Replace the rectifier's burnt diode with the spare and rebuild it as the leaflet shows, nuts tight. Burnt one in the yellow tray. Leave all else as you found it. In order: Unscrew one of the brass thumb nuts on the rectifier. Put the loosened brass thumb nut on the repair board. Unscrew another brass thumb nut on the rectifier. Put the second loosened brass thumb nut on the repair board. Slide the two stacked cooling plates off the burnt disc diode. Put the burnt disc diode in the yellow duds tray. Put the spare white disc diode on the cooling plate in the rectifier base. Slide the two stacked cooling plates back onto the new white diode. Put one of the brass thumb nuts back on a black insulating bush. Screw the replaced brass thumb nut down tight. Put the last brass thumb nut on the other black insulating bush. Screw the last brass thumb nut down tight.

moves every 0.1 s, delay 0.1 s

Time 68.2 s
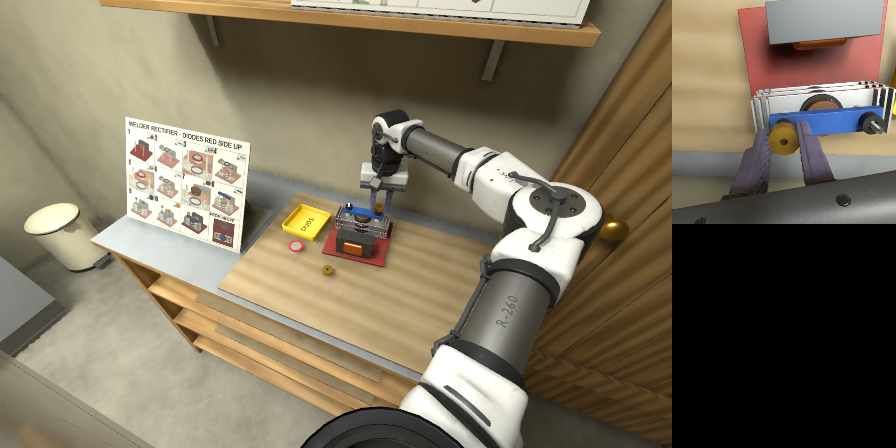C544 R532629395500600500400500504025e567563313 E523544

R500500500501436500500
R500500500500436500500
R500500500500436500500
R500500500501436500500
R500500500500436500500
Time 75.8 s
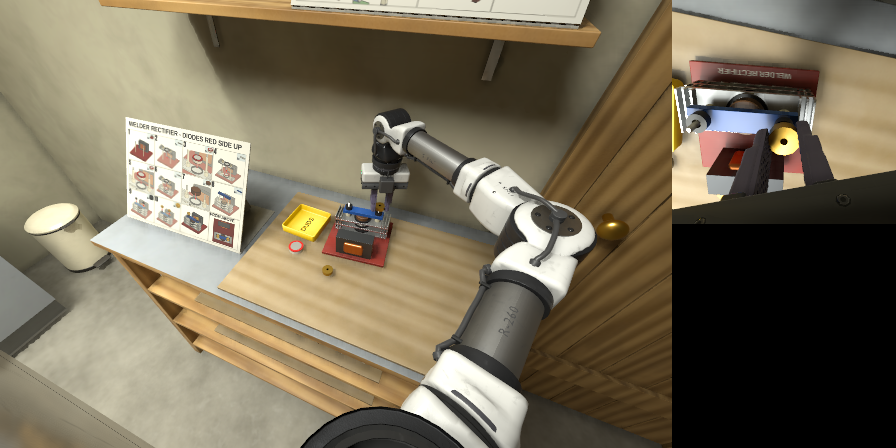C544 R532628395500600500600500501025e569570313 E523544

R500488499500502500500
R501477497500505500500
R506474488500512500500
R512484477500519500500
R519499466500525500500
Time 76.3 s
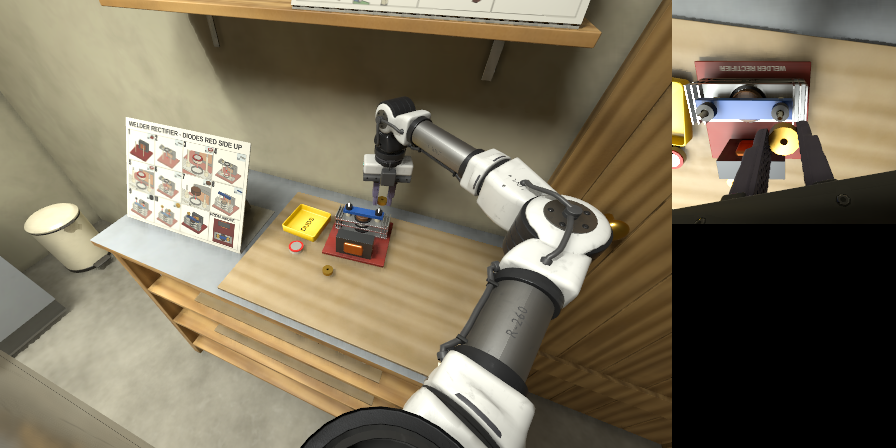C544 R534620392500600501599500490025e570566311 E523544

R522513458499528500500
R522525456499528500500
R521531457499528501500
R519537462499528501500
R517541467499528500500
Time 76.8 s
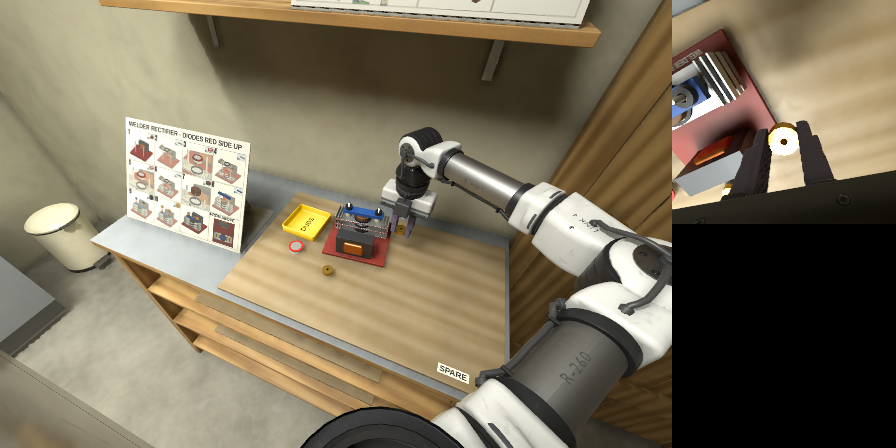C544 R544630371500600501583500445025e584567293 E523544

R512545476499525500500
R508545484500520500500
R504536492500512500500
R502524497
R500511500500501500500
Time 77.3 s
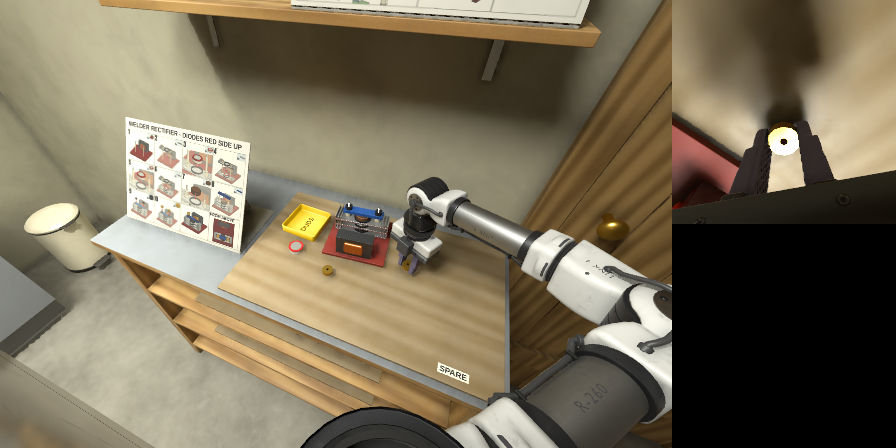C544 R549650362500600500560500420025e590576284 E523544

hold
hold
R500502500500500500513
hold
hold
hold
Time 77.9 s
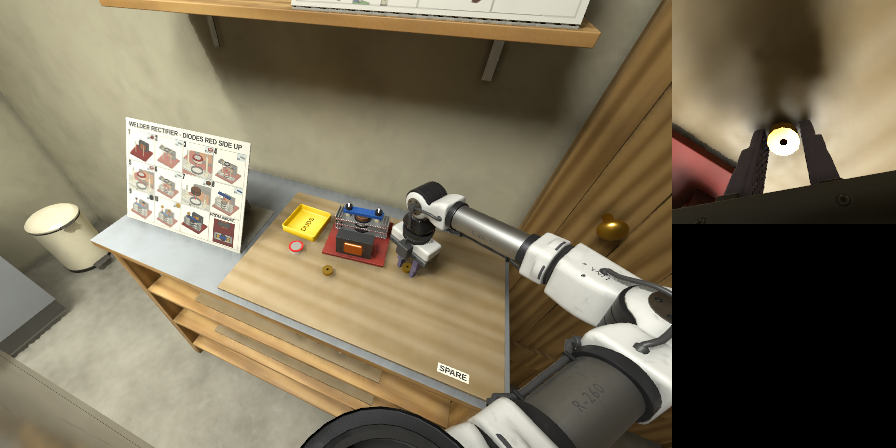C544 R549652362500600500560500420037e590577284 E523544

hold
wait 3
R500488500e501499498
R499475502500502500528e500490499
R495462508500508500500e497482504
R489457514500514500500
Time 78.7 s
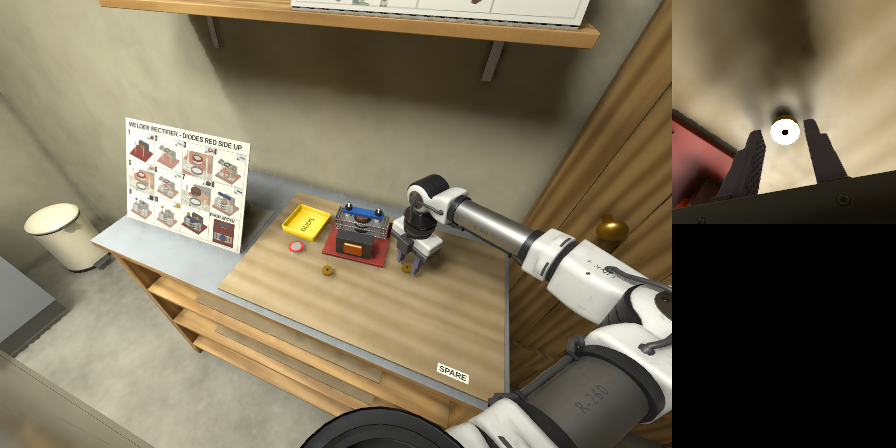C544 R549646362500600500558500418039e590576284 E523544

R482456523500520500500
R477460530500523500500
R473466535500525500500
R472470538500525500500
R470475540500525501500
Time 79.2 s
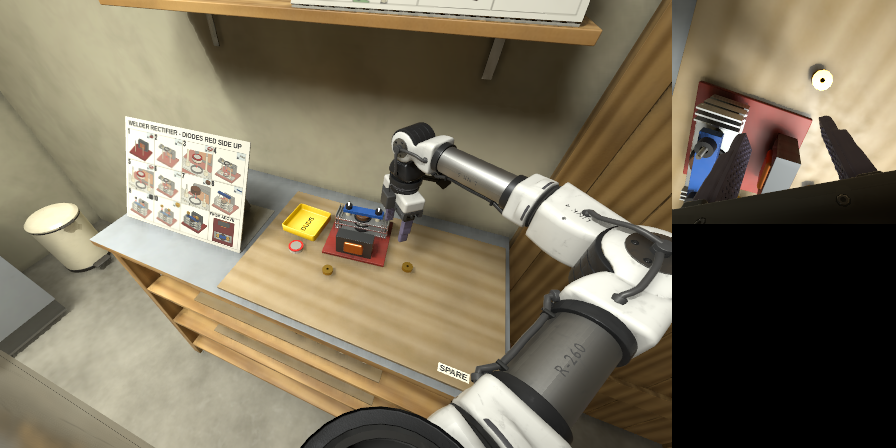C544 R537628381500600500524500403066e582568300 E523544

R469478541500525500500
R470487540500525500500
R473497536500524500500
R482511525501520500500
R490519514501515500500
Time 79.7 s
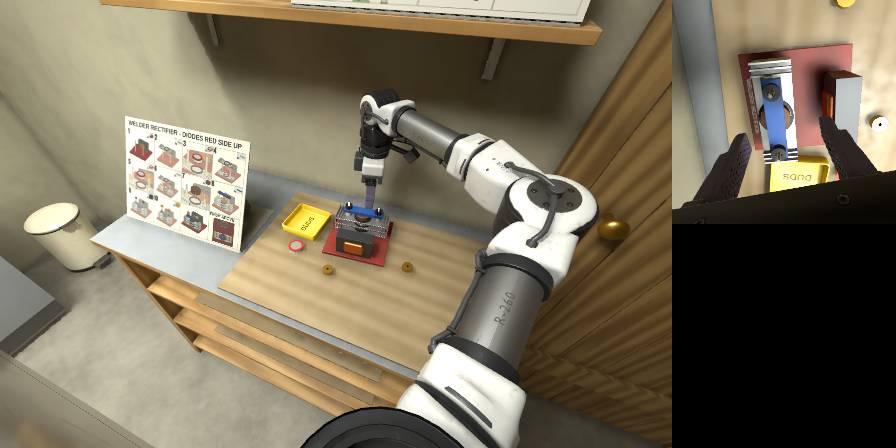C544 R523621401500600499481499402066e564564319 E523544

R497516505501508500500
hold
hold
hold
R501512500
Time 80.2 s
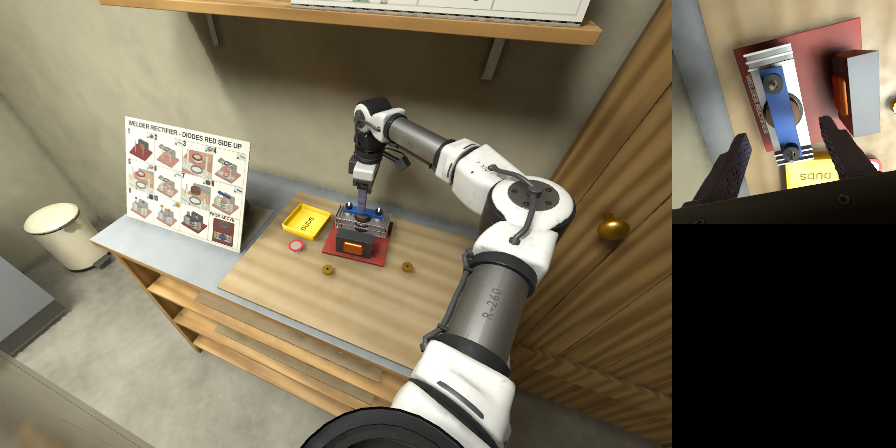C544 R521626403500600500471500404066e561566322 E523544

R501526501
R500540500
R500545500
R500538500
R500525500
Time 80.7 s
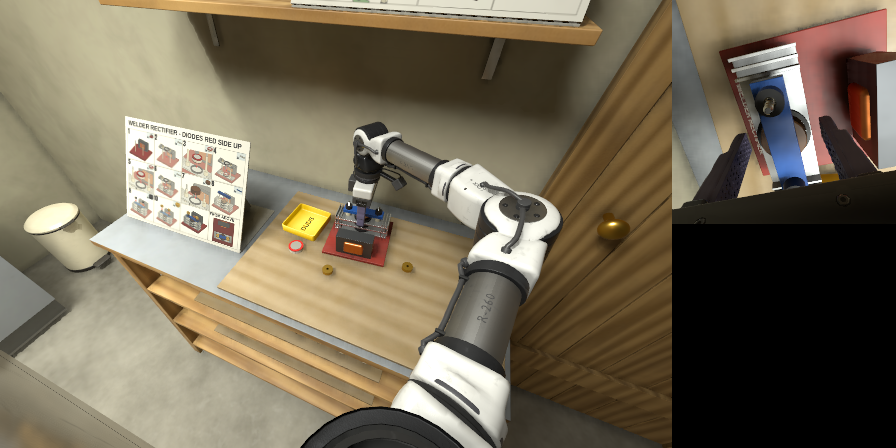C544 R522642403500600500471500404066e562573323 E523544

R500511500
hold
R500500500
R500500500500500500460
R500500500500500500460
R500500500500500500460
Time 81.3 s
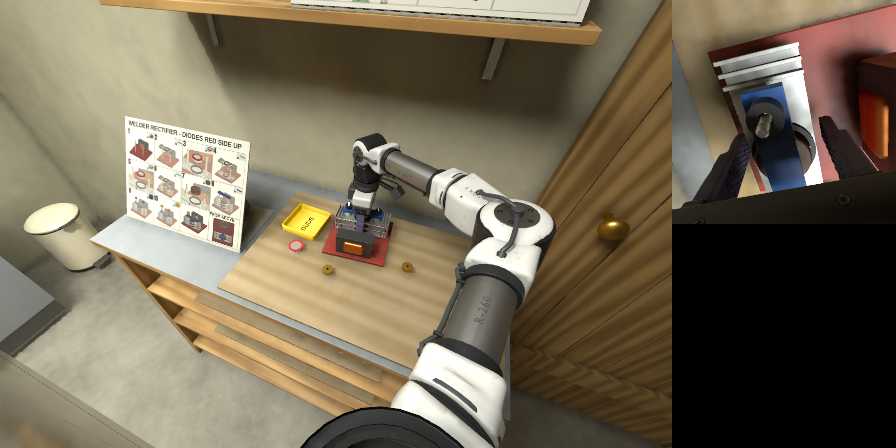C544 R522646403500600500471500404066e562577323 E523544

R500499500500500500460
R500500500500500500490
R500500500500500500490
R500500500500500500490
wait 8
R500489500
R500478500
R500469500
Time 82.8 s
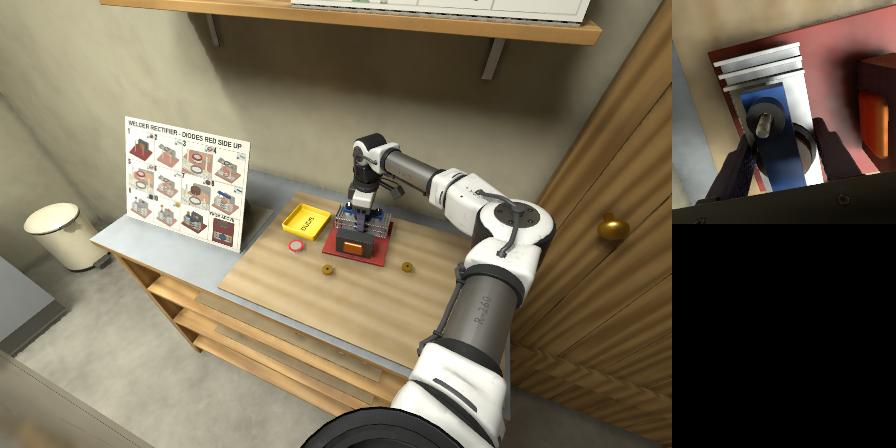C544 R522646403500600500471500404052e562576323 E523544

R499465499
R499465500
R500465500
R503463499
R508461496
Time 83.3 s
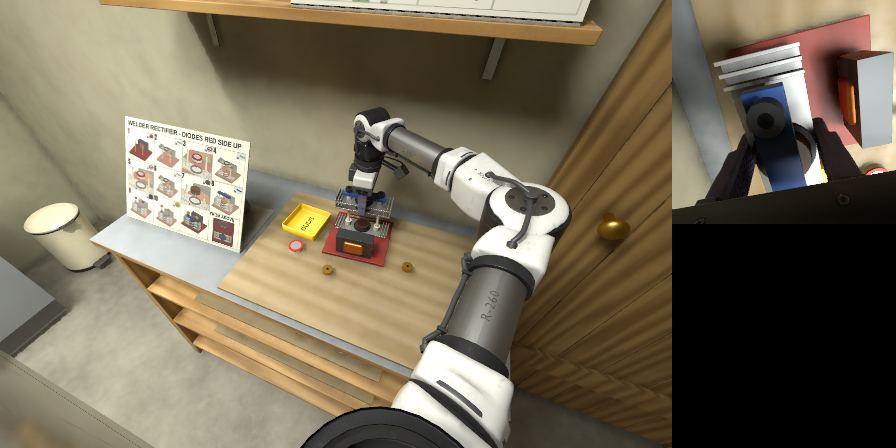C544 R522630403500600500471500404052e562568322 E523544

R519466491
R531477486
R542491482
R548503479
R549513478
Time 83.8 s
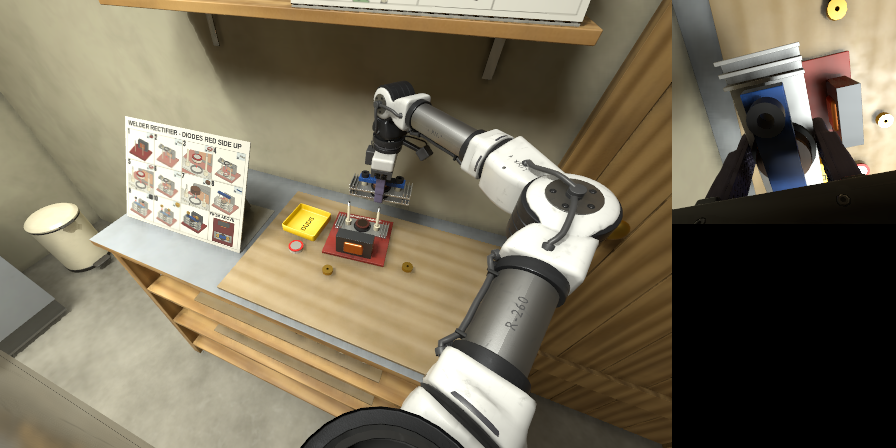C544 R533617398500600500471500404052e568562315 E523544

R547520479
R543527480
R539533482
R532539485
R525544489
